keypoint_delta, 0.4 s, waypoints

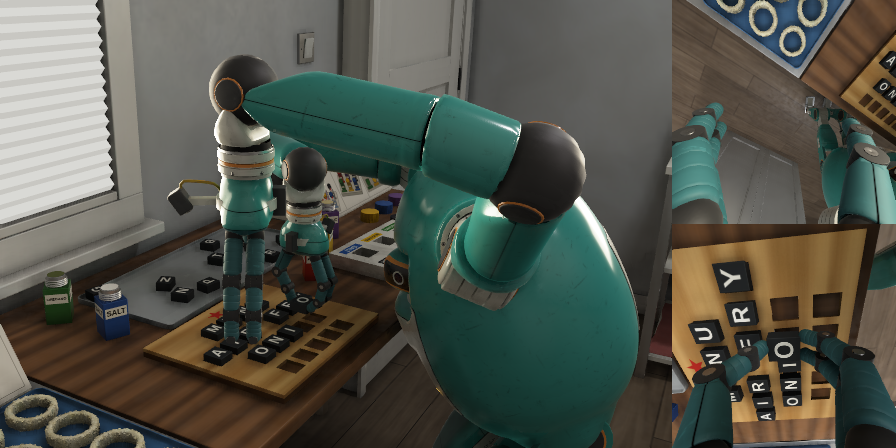R -47 538 1161, 0 100 0, 86 0 -51, 31, tips 0 -25 145, 12 24 146, -12 24 146. L -91 348 749, 0 100 0, -2 0 100, 126, tips 0 75 145, 12 -74 147, -12 -74 147. Base. Camera 606, 1 32 95, 100 -2 0

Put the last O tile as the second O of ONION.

R504515499513501491489500508t500510497i500493498m500492498 L500500500 B500500500
